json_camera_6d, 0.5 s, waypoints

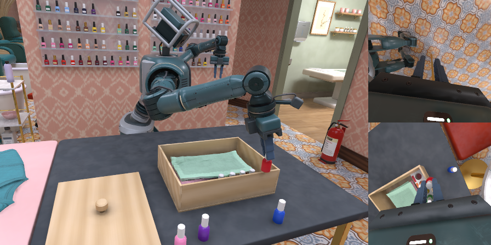R 230 84 663, 25 90 36, 6 36 -93, 15. L 209 -290 1510, -6 93 36, 100 6 1, 23. Base. Camera 457, 6 -93 -36
{"right": {"position": [0.230, 0.084, 0.663], "rotation": [0.965, -0.259, -0.036, 0.061, 0.357, -0.932], "gripper": 0.015}, "left": {"position": [0.209, -0.290, 1.510], "rotation": [0.014, -0.360, 0.933, 0.998, 0.057, 0.007], "gripper": 0.023}, "base": [0.000, 0.000, 0.000]}

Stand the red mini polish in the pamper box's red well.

{"right": {"position": [0.243, 0.078, 0.715], "rotation": [0.916, -0.347, 0.201, 0.326, 0.355, -0.876], "gripper": 0.010}, "left": {"position": [0.209, -0.290, 1.510], "rotation": [0.014, -0.360, 0.933, 0.998, 0.056, 0.007], "gripper": 0.023}, "base": [0.000, 0.000, 0.000]}
